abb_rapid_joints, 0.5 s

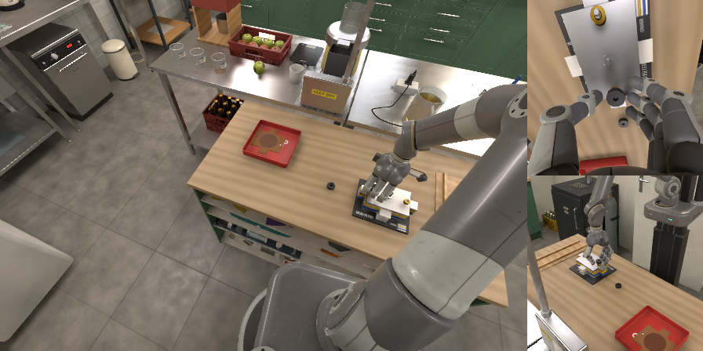R joints 29 38 19 110 -31 41 -166, 555 -117 966, 0 0 -100, -93 36 0, 42, tips 0 -34 176, 30 31 178, 0 32 178, -30 32 178. Torso joints 872. Base. Camera 8 174 1729, 53 15 -83, 26 -97 0
MoveAbsJ [29.2,37.5,19.4,110.5,-31.0,41.2,-166.2], vmax, fine, tool0;
g_MoveTo 42.4;
Set_thumb [0.0,-33.8,175.8];
Set_index [30.3,31.3,178.3];
Set_middle [0.0,31.9,178.0];
Set_ring [-30.3,31.9,178.4];
Set_torso [872.5];
Set_base [0.0,0.0,0.0];

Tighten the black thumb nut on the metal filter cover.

MoveAbsJ [30.8,37.8,21.6,110.6,-33.5,41.5,-163.4], vmax, fine, tool0;
g_MoveTo 23.9;
Set_thumb [0.0,-23.8,175.8];
Set_index [30.3,25.3,178.3];
Set_middle [0.0,21.8,178.0];
Set_ring [-30.3,25.8,178.4];
Set_base [-0.1,0.0,0.0];
